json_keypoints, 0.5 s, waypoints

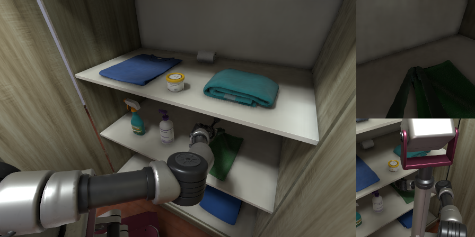R 759 408 40, 70 48 -53, 57 -82 1, 1. Camera 356 -238 693, 19 77 -61, 96 -26 -4
{"arm": {"points": [674.7, 350.6, 103.5, 752.5, 416.8, 39.6, 764.7, 399.1, 39.8]}}

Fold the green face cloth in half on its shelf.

{"arm": {"points": [674.6, 350.9, 97.1, 747.1, 424.6, 32.9, 770.0, 391.4, 33.3]}}
